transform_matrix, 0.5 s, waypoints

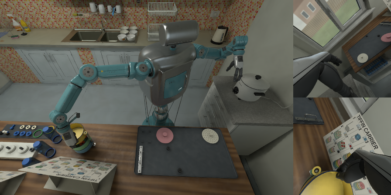R 104 -761 198, -31 0 -95, 94 -17 -30, 0, tips 15 38 124, 21 49 125, 4 53 125. L 319 340 402, 0 0 -100, -88 48 0, 96, tips 15 12 123, 21 -106 124, 4 -106 125. Base. Camera 636 -568 991, -57 35 -74, 53 85 0
right matrix: 0.163 0.937 -0.308 0.104 0.985 -0.170 0.005 -0.761 -0.048 -0.304 -0.951 0.198; gripper: 0.000; thumb: 0.015 0.038 0.124; index: 0.021 0.049 0.125; middle: 0.004 0.053 0.125
left matrix: -0.478 -0.878 -0.002 0.319 -0.878 0.478 0.002 0.340 -0.001 0.002 -1.000 0.402; gripper: 0.096; thumb: 0.015 0.012 0.123; index: 0.021 -0.106 0.124; middle: 0.004 -0.106 0.125
base: 0.000 0.000 0.000

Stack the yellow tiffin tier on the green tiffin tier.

right matrix: 0.137 0.942 -0.306 0.104 0.990 -0.140 0.013 -0.760 -0.031 -0.305 -0.952 0.186; thumb: 0.021 0.059 0.116; index: 0.020 0.041 0.121; middle: 0.004 0.049 0.123
left matrix: -0.478 -0.878 -0.002 0.319 -0.878 0.478 0.002 0.340 -0.001 0.002 -1.000 0.401
